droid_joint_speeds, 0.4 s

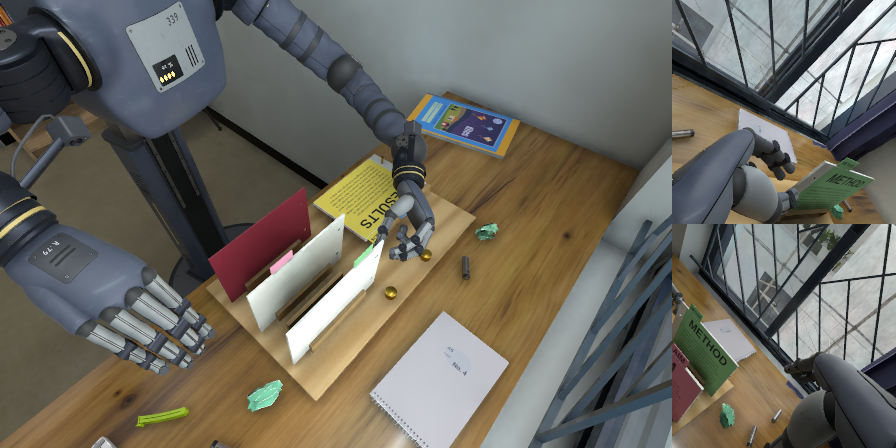R joints 83 94 -68 128 -105 61 -145, 460 -370 265, 18 1 -98, 98 8 18, 96, tips 15 -12 123, 21 106 124, 4 106 125, -13 107 122, -28 104 102. L joints 43 22 -53 76 108 -30 22, 600 -59 108, -23 -95 -20, -97 22 9, 16, tips 15 -31 124, 24 -62 125, 6 -62 125, -10 -40 66, -21 -39 60. Torso joints 707. Camera 714 -415 630, -33 53 -78, 87 50 -3

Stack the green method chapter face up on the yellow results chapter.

[0.00, 0.00, 0.00, 0.00, 0.00, 0.01, 0.01, 0.00, 0.000, 0.000, 0.000, 0.000, 0.000, 0.000, 0.000, 0.000, 0.000, 0.000, 0.000, 0.000, 0.000, 0.000, 0.000, 0.00, -0.09, -0.07, -0.01, -0.10, 0.10, 0.08, 0.92, 0.000, -0.012, 0.000, 0.000, 0.013, 0.000, 0.000, 0.011, 0.000, 0.000, 0.000, 0.000, 0.000, 0.000, 0.000, 0.000]
